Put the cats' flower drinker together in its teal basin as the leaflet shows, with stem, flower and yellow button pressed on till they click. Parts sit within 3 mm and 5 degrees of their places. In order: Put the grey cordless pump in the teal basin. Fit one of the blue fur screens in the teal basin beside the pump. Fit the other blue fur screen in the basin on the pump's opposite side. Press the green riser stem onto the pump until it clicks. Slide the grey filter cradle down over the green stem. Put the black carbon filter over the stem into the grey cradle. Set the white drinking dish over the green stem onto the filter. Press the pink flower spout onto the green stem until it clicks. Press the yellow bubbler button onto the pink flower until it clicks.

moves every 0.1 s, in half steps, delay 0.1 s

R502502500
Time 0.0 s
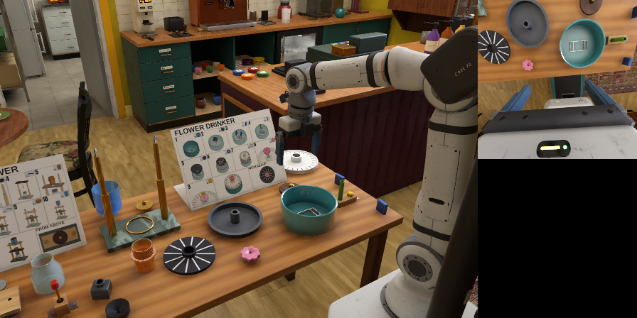C528 R537630490500600500588500548110e601553424

B503500505
B510500519
B519501539
B527501560
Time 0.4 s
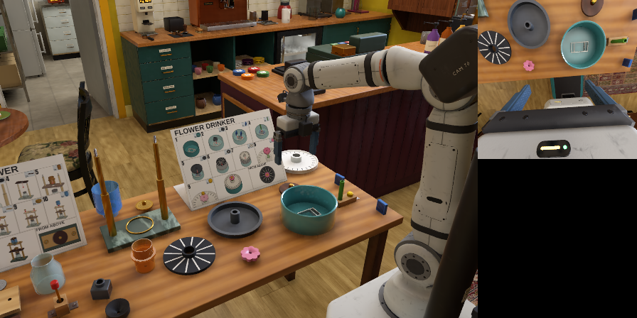C528 R533630491500600500586500551110e599553427

R500502500 B533502576
B536503587
B536503590
B533505585
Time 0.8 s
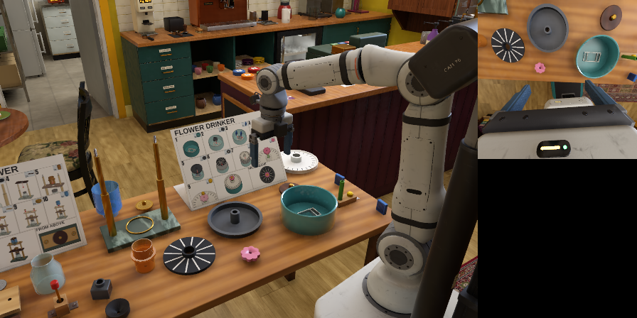C528 R514630488500600500577500564110e589553435

B525505569
B514505548
hold
R502502502
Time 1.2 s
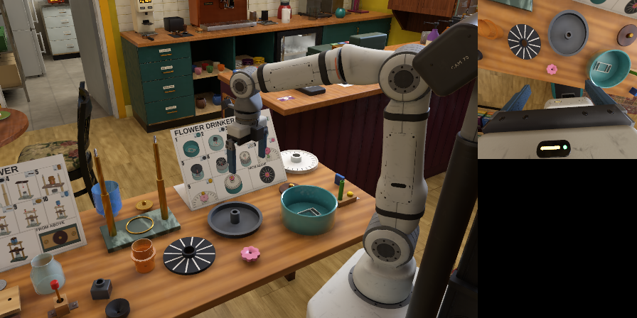C528 R501630482500600500568500573110e583553440

R503502505
hold
hold
hold
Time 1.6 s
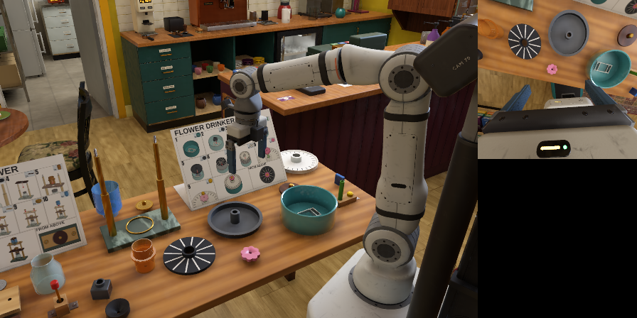C528 R502630482500600500568500573110e583553439

hold
hold
hold
hold
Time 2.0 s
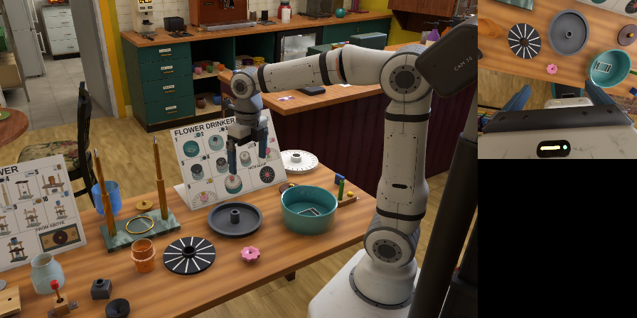C528 R502630482500600500568500573110e583553439

R485510494500496500500 B500500500
R467520484500492500494
R441532470500486500500
R422542466500482500490
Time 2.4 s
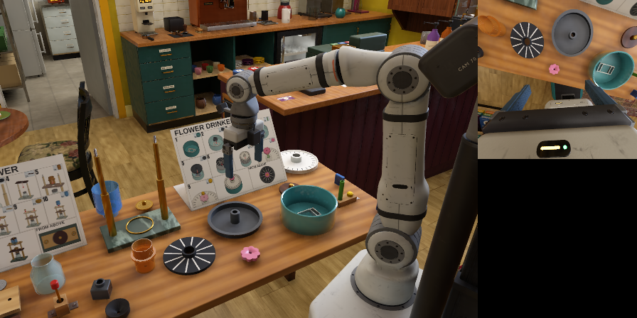C528 R496633478500600500564500577104e579553440

R409550459500478500500
R408550454500478502495
R406552454498476502500
R405552456498476502496
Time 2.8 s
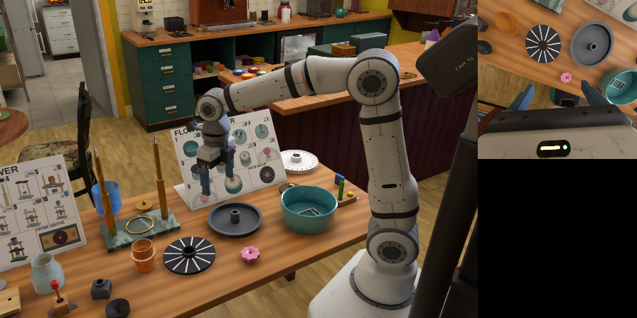C528 R477643470501600500551500586095e563557444

R403552455500478502500
R403550455500478502496
R403550455500476502500
R405552456500476502496
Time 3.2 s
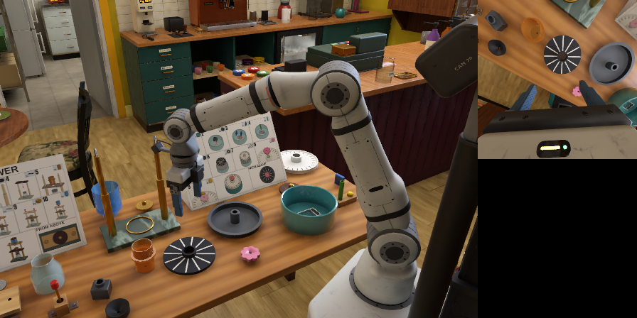C528 R457653461500600500537500593087e545564445

R406552454500478502500
R406550454500478502495
R403550455500478502500
R405550456500476502496
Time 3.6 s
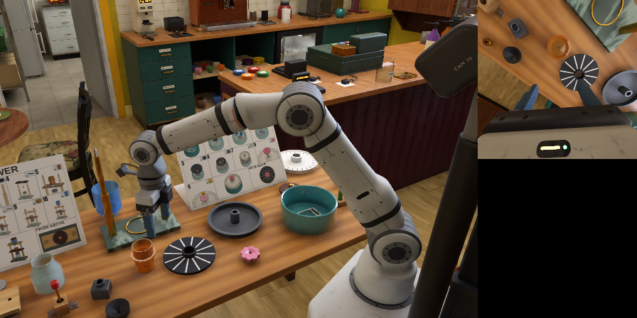C528 R437663451500600500522500598078e527576443

R405552456500476500500
R405550456500478502496
R404550454500478502500
R407550456500478502496
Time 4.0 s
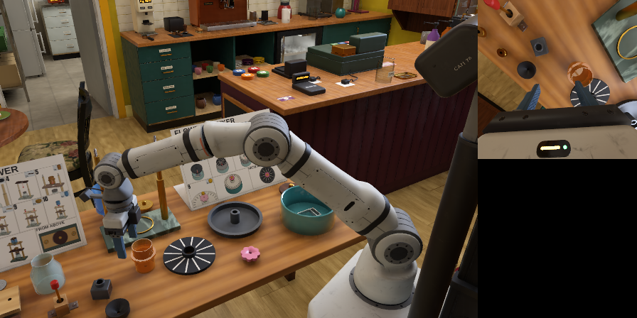C528 R417673442500600500506500600070e510594440

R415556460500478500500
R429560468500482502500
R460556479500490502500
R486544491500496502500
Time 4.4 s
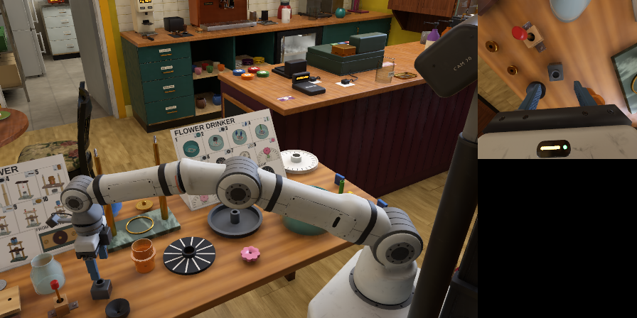C528 R402685435501600500493500600066e497618436

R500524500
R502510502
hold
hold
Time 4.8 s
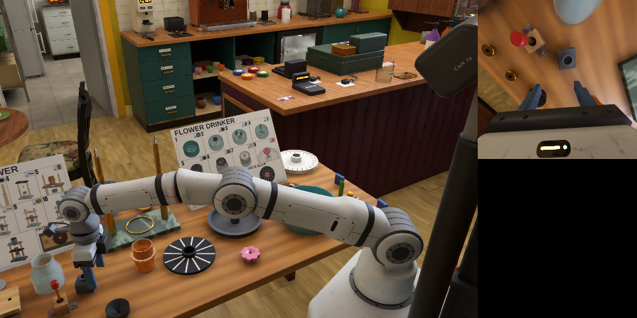C528 R401687435500600500493500600066e496620436

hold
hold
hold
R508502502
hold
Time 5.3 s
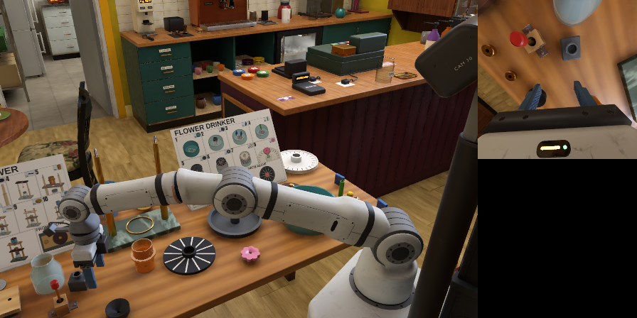C528 R401687435500600500493500600066e496619436

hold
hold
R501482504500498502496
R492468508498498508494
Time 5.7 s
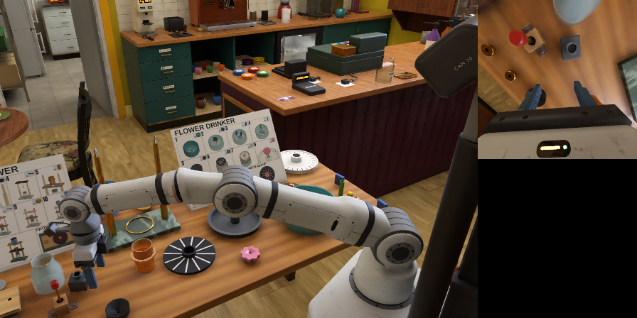C528 R402687435500600500493500600066e496619436

R467474519498498518500
R443498526495496530500
R427524531496494536500
R430536529496494536500
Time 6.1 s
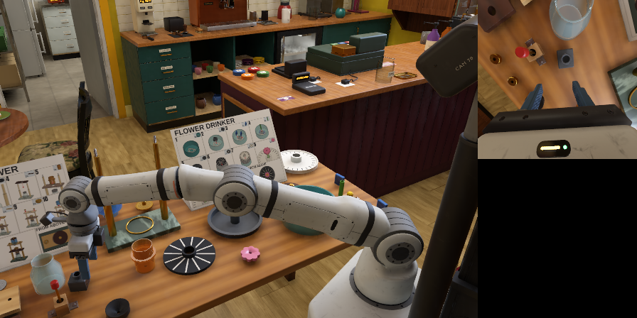C528 R392684439485599498490501600060e496621439

R452552522498496526500
R477564511499498514497
R498562502499500506497
R502550500500500502460
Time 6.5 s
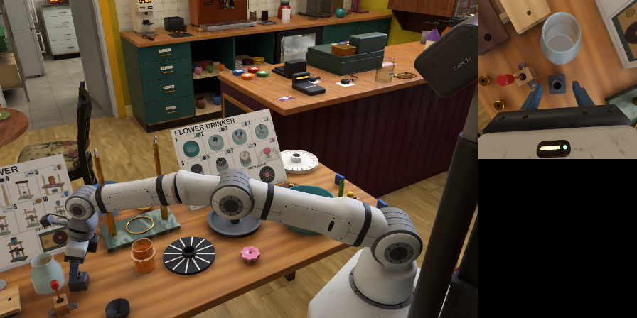C528 R383694442471596496488500599058e494626441

R504530501500500500460
R504514501500500500460
R506504501500500500460
hold
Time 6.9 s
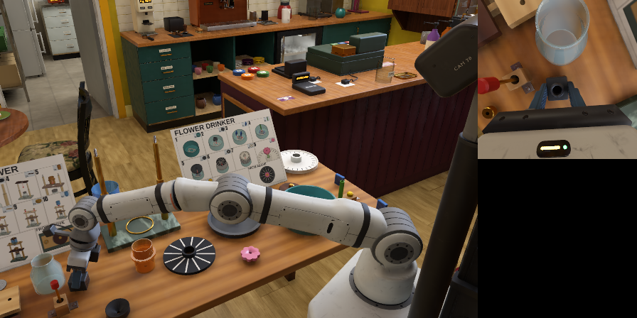C528 R383699442471596496488500599039e494628441

hold
R506486501
R508462502
R514428503
R525408508
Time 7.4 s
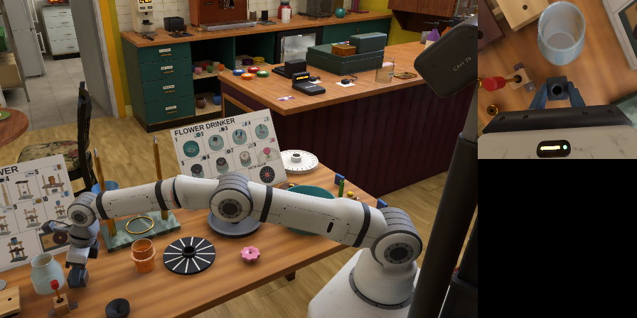C528 R384692443471596496488500599039e495624441

R539400517500498502500
R556406525500496500500
R576422536500494500500
R591444541498494500500
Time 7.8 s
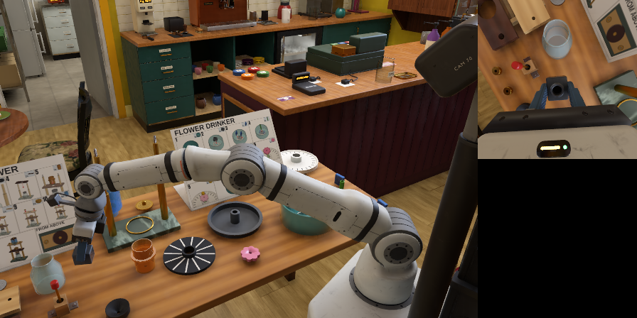C528 R394674447470595496486500599039e505602443

R602468546498494500500
R606484549498492500500
R606498549498492498500
R606502549498492498500
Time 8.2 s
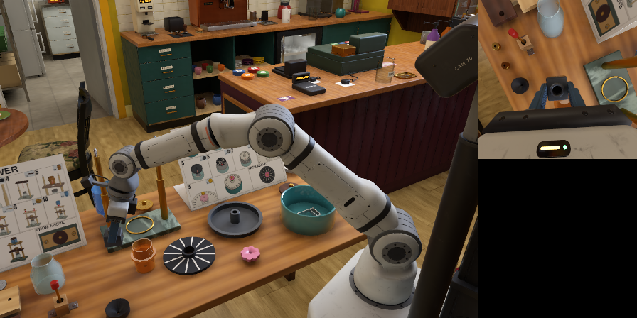C528 R415669456470595493481501598039e521582447

R606504549498494500500
R608502549498494500500
R608504549498494500500
R606504549500492500500
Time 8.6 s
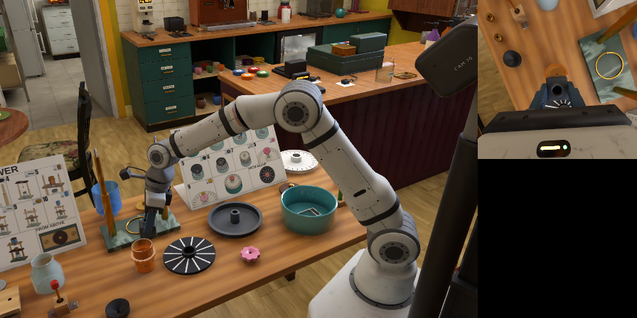C528 R436670466470595491476502597039e535571451

R606504549500492498500
R608502549498492498500
R608504549498494500500
R607506551498494500500
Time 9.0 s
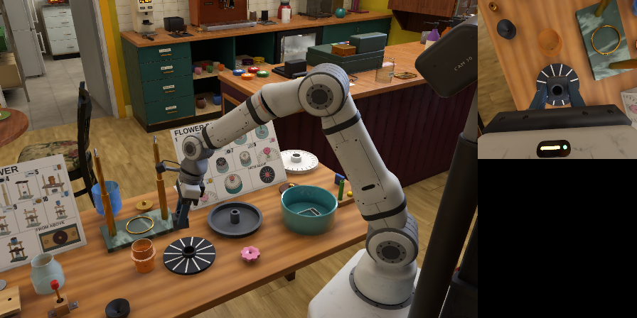C528 R458670475471595488471503596039e549564453

R607506551498494500500
R606504549498492500500
R606504549498492500500
R606504549500492500500
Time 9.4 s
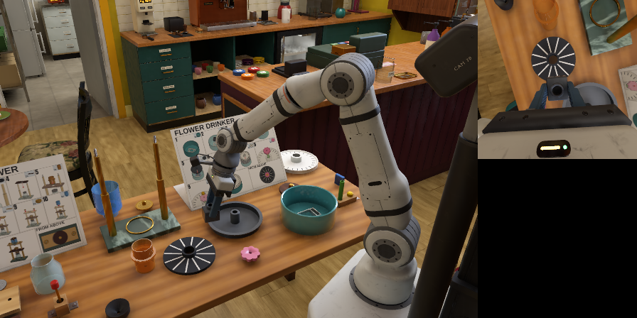C528 R479671484471595486467504594039e561559455

R607506551500494500500
R607504551498494500500
R607504551498494498500
R605506551498492498500
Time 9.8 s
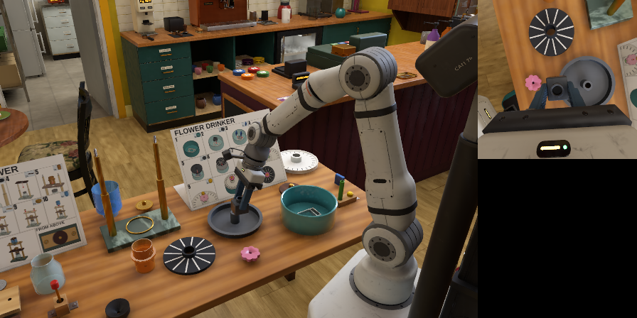C528 R501671494471594484462504593039e571557455

R608506549500492500500
R607506551500494500500
R607504551498494500500
R605506551498494500500
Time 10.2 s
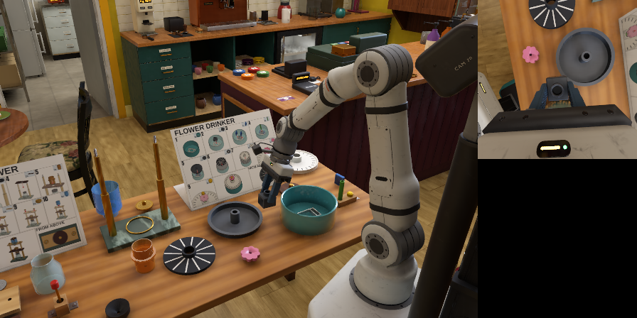C528 R522672503471594482458505591039e578556457

R607506551498492500500
R607510551498492498500
R601524550498494498500
R592546546500494500500
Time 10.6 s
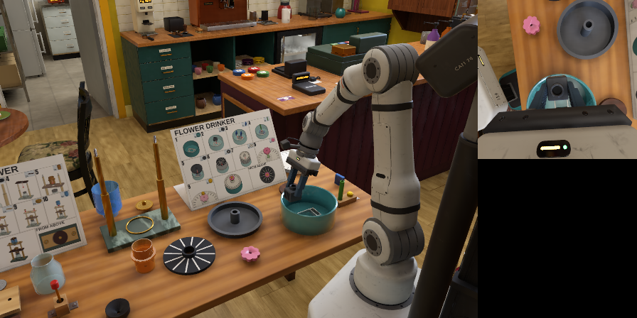C528 R543674513472594479453506588039e582557462

R568570534500496500500
R544584524
R520576513500498498500
R507554506
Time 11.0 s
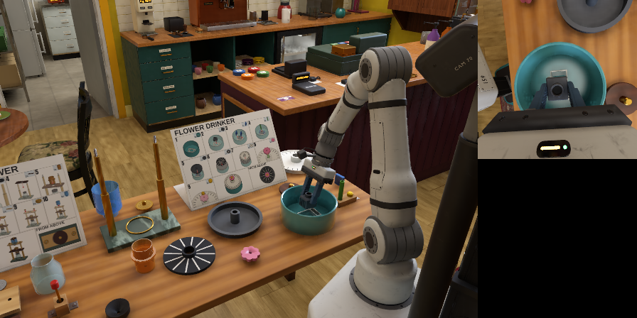C528 R554688517472594478451506587039e583561475

R502528500
hold
hold
hold
hold
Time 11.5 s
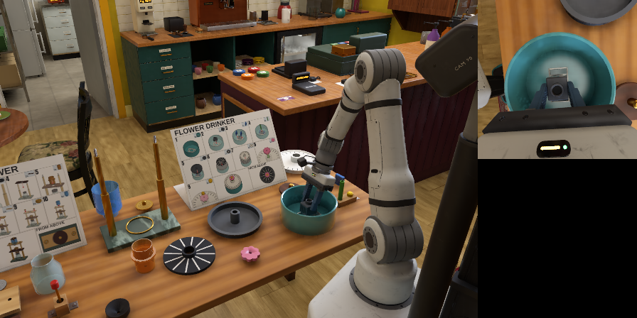C528 R554691517472594479451505587039e583563478

hold
R502502502
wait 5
R500504502
hold
hold
hold
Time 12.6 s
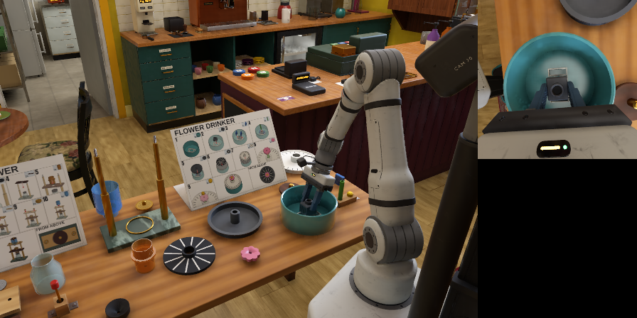C528 R553692517472594479451505587039e582563478

R500504502498502500500
R500506502
R500512502
R502514500
R503512505
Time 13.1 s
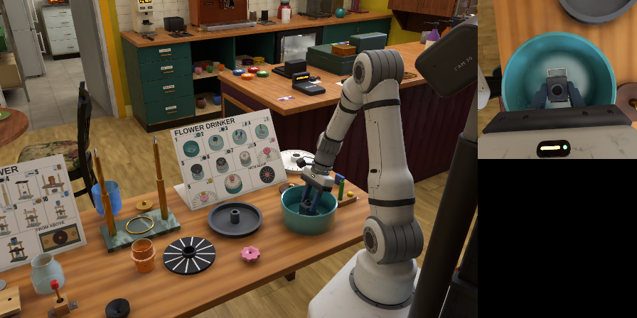C528 R553693517473594478452506587039e582564480

R504506509
R503506507504500499500
R500510502511500498500
R500514500513500497500
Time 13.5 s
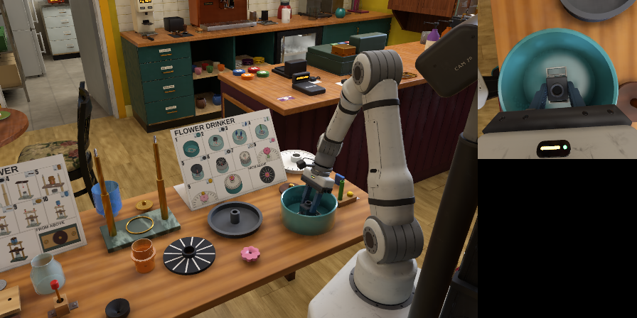C528 R553695518473594481452504588039e582564480

R500514500511500498500
R500514500506500499500
R500512500
R500510502
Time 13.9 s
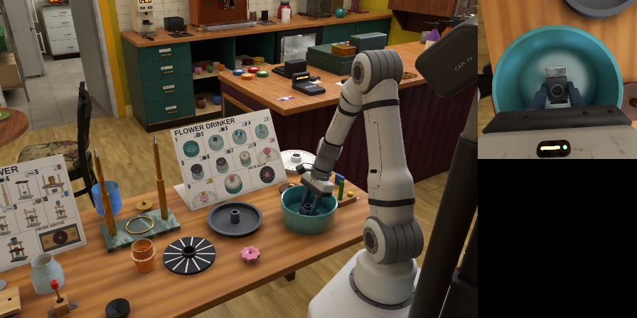C528 R553697518474596486452500588039e581563479

hold
hold
R500506502500500500510
R500506502500500500509
hold
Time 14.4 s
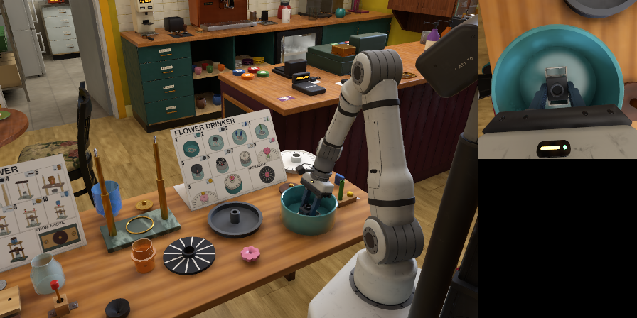C528 R553697518474596486452500588045e581564479

hold
R502492500
R502476500
R506452501500500500508
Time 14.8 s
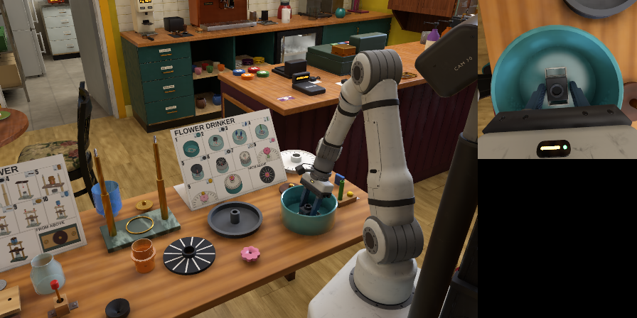C528 R553695518474596486452500588048e581563477

R514428503500500498500
R536424506501500496514
R569444512504502493500
R597472516505504489500
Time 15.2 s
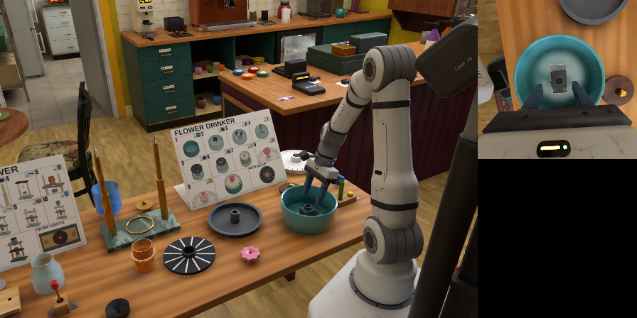C528 R560681519477596488453500588062e586558466

R609494519505504487500
R613506518505504487500
R614510520505504487500
R615510518505504487500
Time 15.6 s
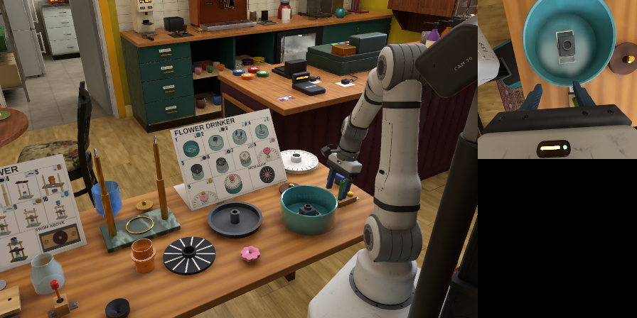C528 R582680522484598492456500590062e592557464

R615510518506504485500
R615512518507504485500
R616510520507504485500
R611514519505504487500
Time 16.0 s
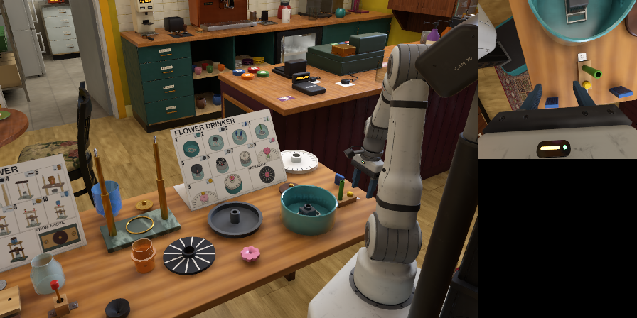C528 R605682525493600497458500591062e598558465

R598524518505502487500
R573534513504502491500
R541538509
R517532506501500496500
